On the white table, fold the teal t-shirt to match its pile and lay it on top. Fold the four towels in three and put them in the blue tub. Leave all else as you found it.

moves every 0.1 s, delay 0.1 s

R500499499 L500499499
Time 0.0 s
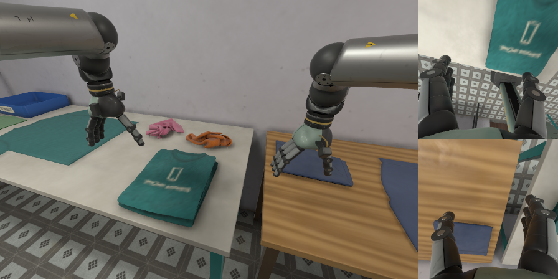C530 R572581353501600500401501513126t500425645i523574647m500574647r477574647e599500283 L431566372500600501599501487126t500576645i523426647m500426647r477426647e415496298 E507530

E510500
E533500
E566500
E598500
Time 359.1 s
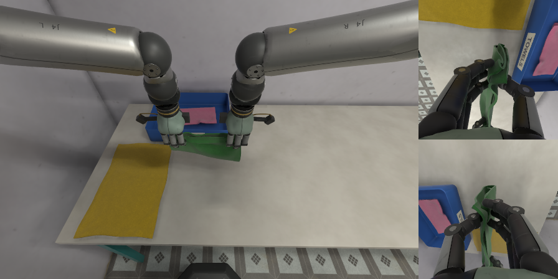C548 R525607354500599514499514401006t500488644i523499644m500512648r477503647e587512311 L477607354501599514502486599007t500518645i523502646m500492648r477501646e414513310 E500548

R498488511 L498489510500499500500
R499493505 L499494505
hold
hold
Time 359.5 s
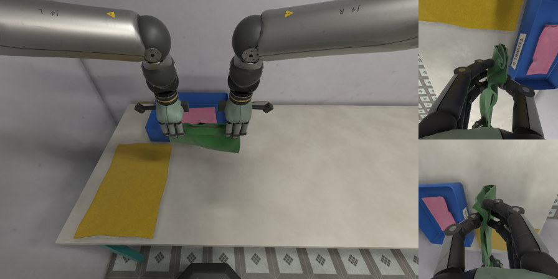C548 R525603358500599514500514401006t500488644i523499644m500512648r477503647e586511311 L476603358501599514501486599007t500517645i523502646m500492648r477501646e415512310 E500548

hold
hold
hold
L500498499
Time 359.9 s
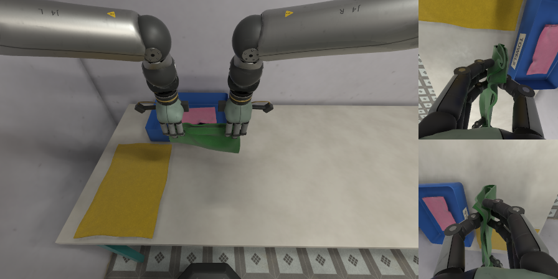C548 R525603358500599514500514401006t500488644i523499644m500512648r477503647e586511311 L476603358500599514501486599007t500517645i523502646m500492648r477501646e415512310 E500548

hold
hold
hold
hold
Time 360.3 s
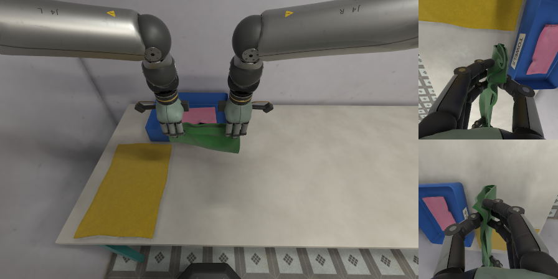C548 R525603358500599514500514401006t500488644i523499644m500512648r477503647e586511311 L476603358500599514501486599007t500517645i523502646m500492648r477501646e415512310 E500548

hold
hold
hold
hold
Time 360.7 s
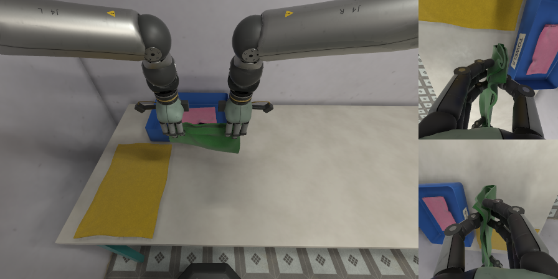C548 R525603358500599514500514401006t500488644i523499644m500512648r477503647e586511311 L476603358500599514501486599007t500517645i523502646m500492648r477501646e415512310 E500548

hold
B503501500
B510504500
R500500500 B520508499
